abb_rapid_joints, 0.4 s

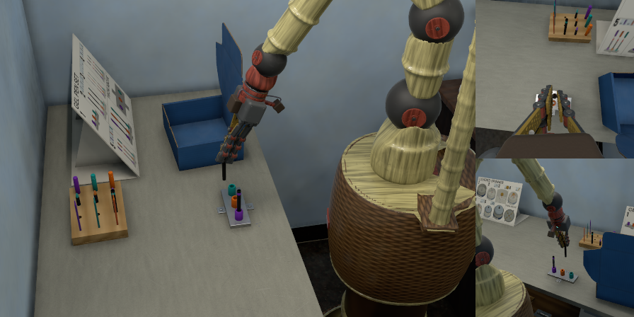R joints 7 -3 22 131 51 14 -77, 479 0 189, 38 14 -92, 39 -92 1, 9. Torso joints 246. Base. Camera 367 1310 1193, 5 -79 -61, -100 -6 0
MoveAbsJ [6.7,-3.2,21.8,131.0,50.8,14.0,-77.4], vmax, fine, tool0;
g_MoveTo 8.9;
Set_torso [246.0];
Set_base [0.0,0.0,0.0];

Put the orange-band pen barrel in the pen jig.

MoveAbsJ [9.1,-11.6,41.1,124.9,69.1,13.4,-100.0], vmax, fine, tool0;
g_MoveTo 0.1;
Set_torso [244.7];
